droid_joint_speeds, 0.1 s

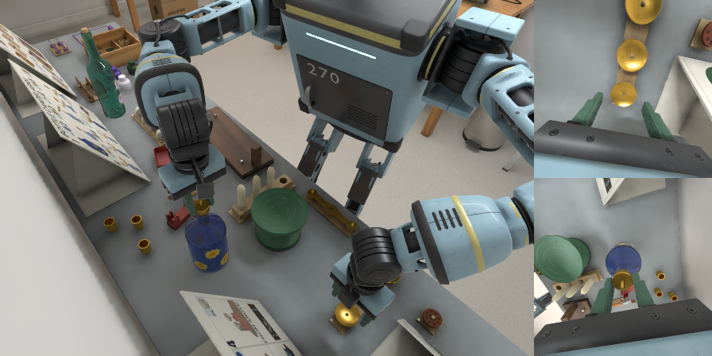R joints 110 15 -83 75 -94 95 -15, 561 -55 212, -1 1 -100, 97 -26 -1, 32. L joints 121 47 -124 101 -89 61 38, 486 283 65, -1 0 -100, 24 97 0, 68. Torso joints 434. Base. Camera 831 309 776, -54 -40 -74, -61 79 2

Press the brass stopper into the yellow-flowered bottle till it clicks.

[-0.03, 0.00, -0.02, -0.02, -0.03, -0.04, -0.02, 0.79, 0.00, 0.00, 0.00, 0.00, 0.00, 0.00, 0.00, 0.38, 0.000, 0.000, 0.000, 0.00]
